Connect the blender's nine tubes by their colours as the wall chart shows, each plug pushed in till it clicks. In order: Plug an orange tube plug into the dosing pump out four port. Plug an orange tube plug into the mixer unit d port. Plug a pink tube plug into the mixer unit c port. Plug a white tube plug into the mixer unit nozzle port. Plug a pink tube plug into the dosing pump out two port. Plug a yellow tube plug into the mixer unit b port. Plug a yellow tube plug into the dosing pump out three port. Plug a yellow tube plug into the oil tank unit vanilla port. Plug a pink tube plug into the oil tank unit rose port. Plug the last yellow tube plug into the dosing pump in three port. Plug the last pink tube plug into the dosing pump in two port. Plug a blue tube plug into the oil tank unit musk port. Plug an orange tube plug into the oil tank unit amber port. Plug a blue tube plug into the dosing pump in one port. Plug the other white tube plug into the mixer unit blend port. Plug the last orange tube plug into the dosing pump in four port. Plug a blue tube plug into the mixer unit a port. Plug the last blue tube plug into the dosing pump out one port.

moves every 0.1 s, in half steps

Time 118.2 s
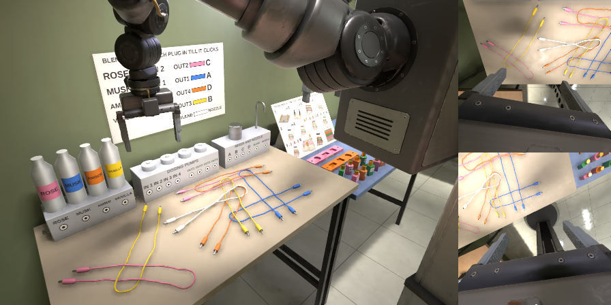C527 R567552437500600500590500543110e610464478 L453568399500600500590500543110e459469345

hold
R500504500 L500504500
R500518500e500518500 L500518500e500518500
R500536500e500536500 L500536500e500536500
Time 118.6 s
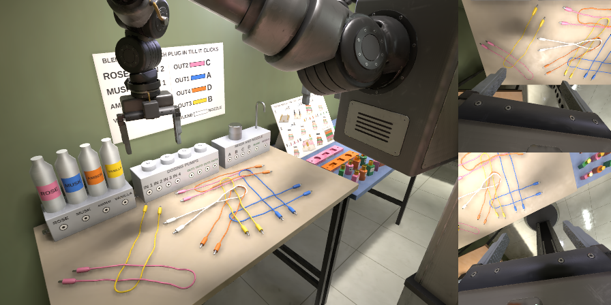C527 R567555437500600500590500543110e609465478 L453571399500600500590500543110e459471345

R500550500e498548501 L500550500e498548501
R500554500e497550502 L501552502e497548502
R500548500e498546501 L501548502e498546501
R502542499e501544502 L500542500e500544500
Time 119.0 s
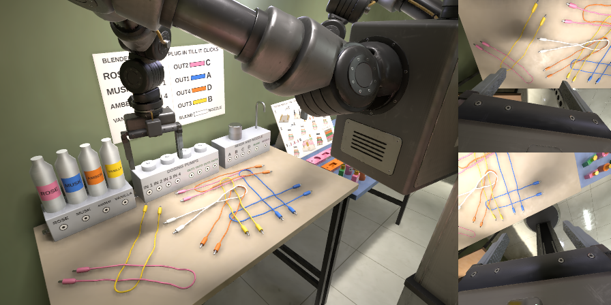C527 R567566437500600500590500543110e609475478 L453582399500600500590500543110e459481345

R502538499e503542501 L502538499e502542499
R503532501e506536499 L502532499e503538498
R501518502e505522497 L500518500e503524498
hold
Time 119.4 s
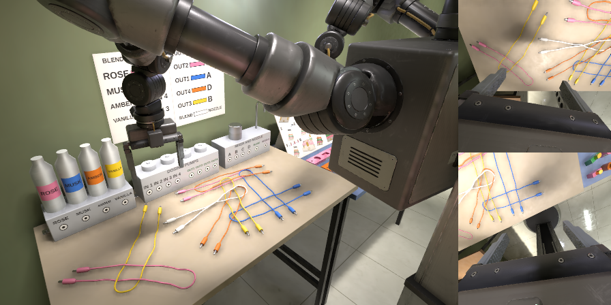C527 R567571437500600500590500543110e610483478 L453587399500600500590500543110e459488345

hold
L502500499
hold
hold
hold
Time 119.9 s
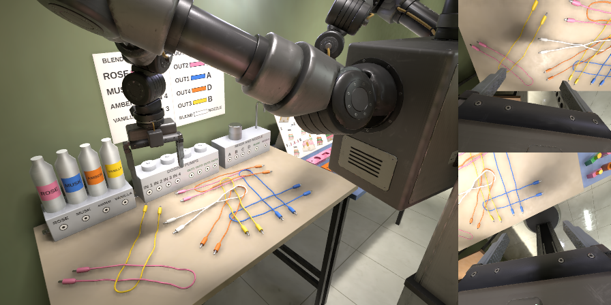C527 R567571437500600500590500543110e610482478 L453587399500600500590500543110e459488344

L501500497
L500502496502500499500
L498504489
L496506486503498498500
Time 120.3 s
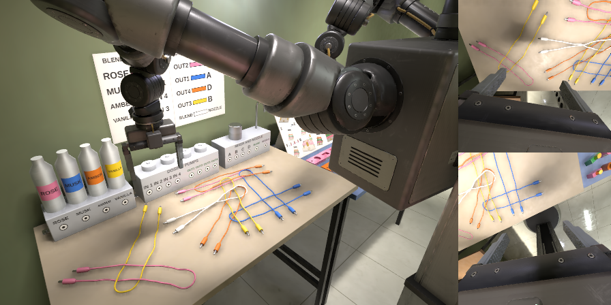C527 R567571437500600500590500543110e610483478 L453587398501600501590499543110e459489343

L496508481505498497500e501512474
L496512479505500497500
L500516477507500496500
L503520477508500493500
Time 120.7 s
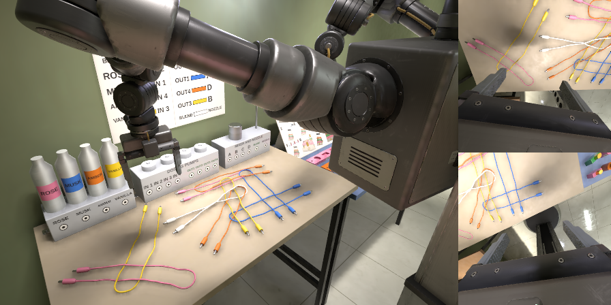C527 R567571437500600500590500543110e610483478 L453590394503600505590495544110e459493335

L505526478509500492500
L509532480509502492500
L517536485510506489500
L525540492512508488500e497554464
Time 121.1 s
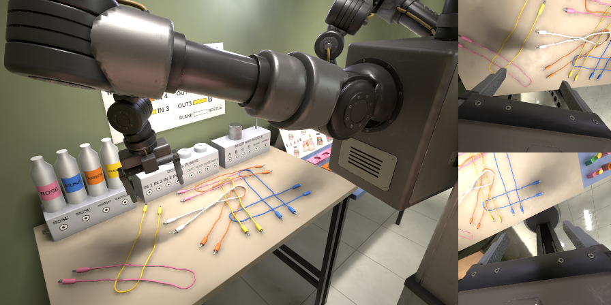C527 R567571437500600500590500543110e610483478 L455597390511599512590485541110e458502326

L533544501513510487500e495564468
L539548511515512486500e492574472
L545550520515516486500e491578485
L553550529517520485500e491584494
